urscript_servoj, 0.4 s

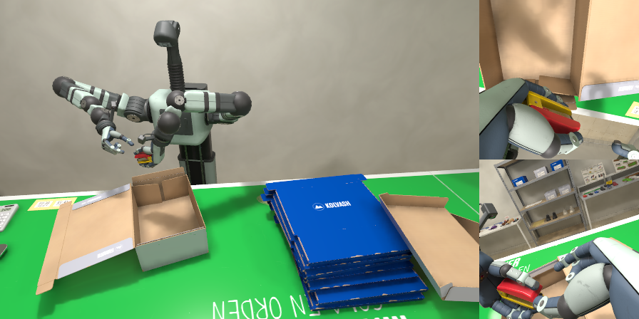R joints 147 59 49 135 18 15 23, 463 -66 294, 15 92 -36, 98 -18 -4, 25, tips 12 13 104, 13 65 105, 5 37 62, -9 34 56. L joints 120 26 85 86 66 -47 69, 472 -17 260, -17 -93 -32, 0 -32 95, 29, tips 13 -18 104, 18 -60 105, 3 -60 105, -11 -54 102. Torso joints 765. Base. Camera 1253 445 766, -84 -12 -53, -13 99 -1
servoj([2.5734, 1.0278, 0.8535, 2.3647, 0.3155, 0.2565, 0.4053]) # right
rq_move(174) # right
set_thumb([0.012, 0.013, 0.104]) # right
set_index([0.013, 0.065, 0.105]) # right
set_middle([0.005, 0.037, 0.062]) # right
set_ring([-0.009, 0.034, 0.056]) # right
servoj([2.0927, 0.4455, 1.4778, 1.4933, 1.1539, -0.8265, 1.2102]) # left
rq_move(163) # left
set_thumb([0.013, -0.018, 0.104]) # left
set_index([0.018, -0.060, 0.105]) # left
set_middle([0.003, -0.060, 0.105]) # left
set_ring([-0.011, -0.054, 0.102]) # left
set_torso([0.765])
set_base([0.000, 0.000, 0.0000])

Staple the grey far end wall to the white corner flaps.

servoj([2.6556, 1.1467, 0.8303, 2.3559, 0.3799, 0.1382, 0.3616]) # right
servoj([2.0927, 0.4444, 1.4745, 1.4885, 1.1543, -0.8289, 1.2058]) # left
rq_move(213) # left
set_thumb([0.014, -0.027, 0.102]) # left
set_index([0.018, -0.053, 0.104]) # left
set_middle([0.003, -0.056, 0.104]) # left
set_ring([-0.011, -0.053, 0.102]) # left
set_base([0.000, 0.000, -0.0003])
